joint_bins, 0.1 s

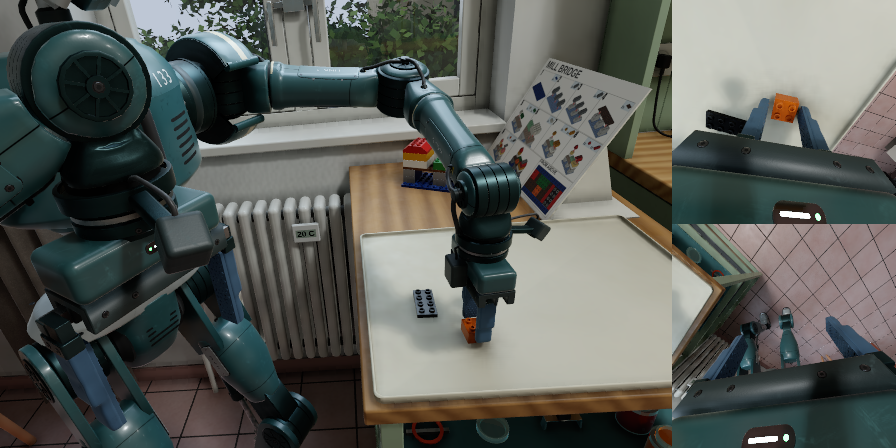R joints 79 44 -58 119 -85 115 -106, 376 -178 1075, 0 0 -100, 0 -100 0, 110. L joints 85 34 -100 83 -93 77 86, 521 182 880, 0 1 -100, 60 -80 -1, 41. Torso joints 414. Base. Camera 636 -314 1315, -50 73 -47, 84 53 -9

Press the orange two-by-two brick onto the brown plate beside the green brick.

128 128 128 128 128 128 128 255 128 128 128 128 128 128 128 96 128 128 128 128
